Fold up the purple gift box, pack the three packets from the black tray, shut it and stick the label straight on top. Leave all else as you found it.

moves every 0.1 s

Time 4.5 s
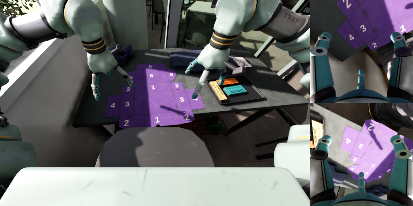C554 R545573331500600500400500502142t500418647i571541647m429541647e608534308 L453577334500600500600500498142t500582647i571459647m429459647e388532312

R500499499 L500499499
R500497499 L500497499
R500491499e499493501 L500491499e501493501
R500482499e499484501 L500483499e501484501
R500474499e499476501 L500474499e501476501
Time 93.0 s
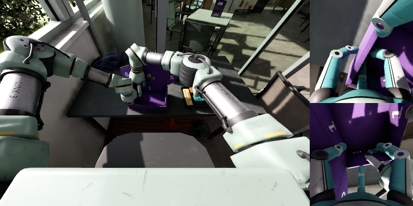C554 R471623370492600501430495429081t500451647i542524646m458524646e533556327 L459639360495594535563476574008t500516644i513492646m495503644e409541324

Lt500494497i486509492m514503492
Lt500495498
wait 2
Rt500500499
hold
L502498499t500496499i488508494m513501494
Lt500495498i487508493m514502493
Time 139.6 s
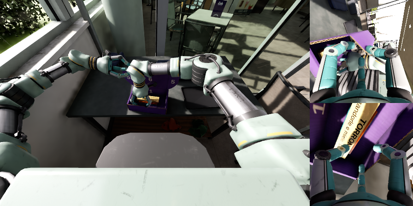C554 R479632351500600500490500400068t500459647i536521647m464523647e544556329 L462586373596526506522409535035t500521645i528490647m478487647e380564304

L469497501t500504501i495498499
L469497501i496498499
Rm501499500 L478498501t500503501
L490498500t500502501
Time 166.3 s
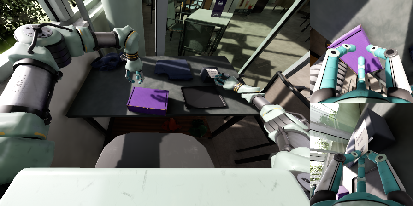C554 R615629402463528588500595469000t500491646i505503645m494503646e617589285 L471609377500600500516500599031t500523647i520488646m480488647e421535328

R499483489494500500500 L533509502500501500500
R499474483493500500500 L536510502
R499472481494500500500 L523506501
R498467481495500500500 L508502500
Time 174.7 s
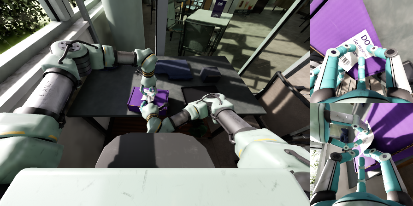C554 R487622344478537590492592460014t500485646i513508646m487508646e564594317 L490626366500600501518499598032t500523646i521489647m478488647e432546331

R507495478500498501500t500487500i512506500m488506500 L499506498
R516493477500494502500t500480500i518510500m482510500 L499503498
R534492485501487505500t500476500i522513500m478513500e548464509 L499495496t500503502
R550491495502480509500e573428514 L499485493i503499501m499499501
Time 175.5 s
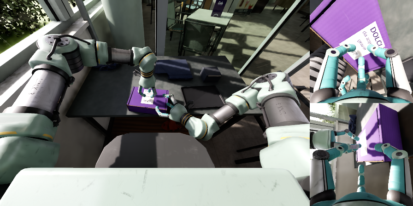C554 R513617338441527576492592461073t500455646i539522647m461522646e600565313 L488621357500600500518500598033t500525647i521488647m479488647e427542330

R540494503501481508500e563471455 L496500480m501500500
R536495503501483507500e552482455 L497503485
R534495503501484506500e544490455 L497504487
R533496503501485506500e536494459 L497506488
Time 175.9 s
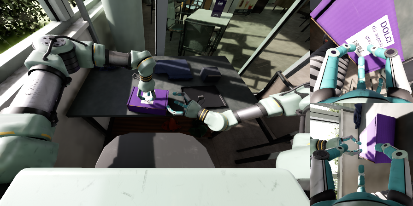C554 R526615339425520562492591460073t500455646i539522647m461522646e620557297 L488622352500600500518500598032t500524647i521488647m479488647e424542329

R531496503501485505500e527498465 L498510491
R527497502501487504500e518498475 L498514494
R517498501e508501487 L498514497
L499509499
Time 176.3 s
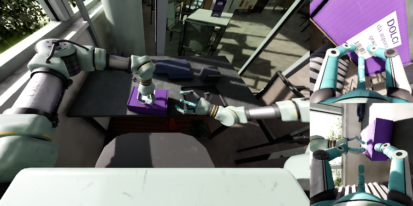C554 R535615340416516552493591460073t500455646i539522647m461522646e628556286 L487626351500600501518499598031t500523646i521488647m479488647e424545330

hold
L498505498
R498499499
Li499500500
Lm501501500
L498502498t500502501
L498493498
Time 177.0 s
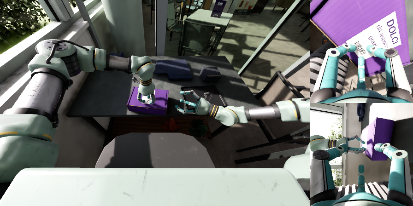C554 R535615340416516552493591460073t500455646i539522647m461522646e628556286 L487627351500600501518499598031t500523646i521488647m479488647e424545330

L495482499t500509501i505496500m495498500
L485471501t500517500i513492500m487493500
L472468504t500520500i518490500m482490500
L455472506t500513500
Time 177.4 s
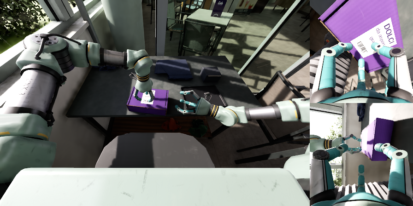C554 R535615340416516552493591460073t500455646i539522647m461522646e628556286 L483619351500600500518500598058t500539647i531482647m469483647e419539328

L442477509m492495500
L434480510
L432481511
L433481511
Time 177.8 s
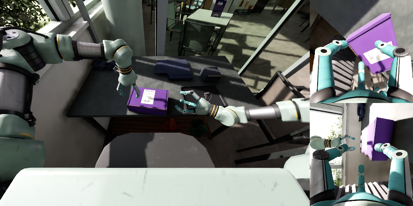C554 R535615340416516552493591460073t500455646i539522647m461522646e629556286 L462612356500600500518500598073t500545647i539478647m461478647e403534321

L437482510
L449485507
L464489505
L481494503
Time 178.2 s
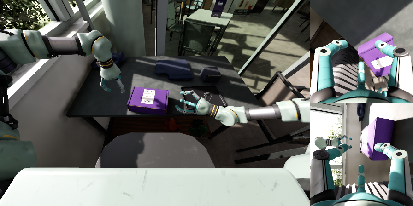C554 R535615340416516552493591460073t500455646i539522647m461522646e629556286 L443606359500600500518500598073t500545647i539478647m461478647e391531314

hold
hold
hold
hold
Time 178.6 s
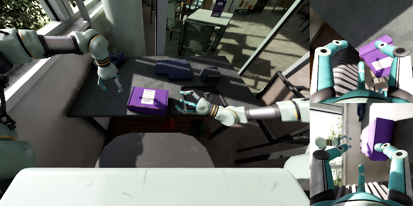C554 R535615340416516552493591460073t500455646i539522647m461522646e629556286 L441606360500600500518500598073t500545647i539478647m461478647e390531313

hold
hold
R499499499
hold
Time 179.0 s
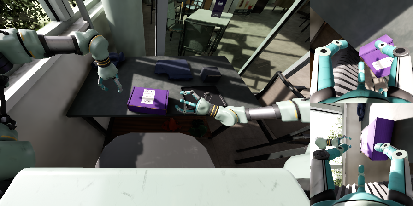C554 R535615340416516552493591460073t500455646i539522647m461522646e629556286 L441606360500600500518500598073t500545647i539478647m461478647e390531313

hold
R499498499
hold
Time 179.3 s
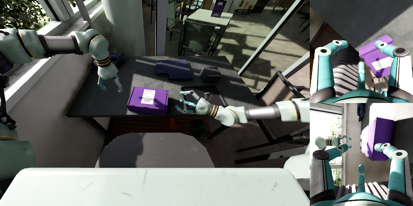C554 R535615340416516552493591460073t500455646i539522647m461522646e629556286 L441606360500600500518500598073t500545647i539478647m461478647e390531313

hold
hold
hold
hold
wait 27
done
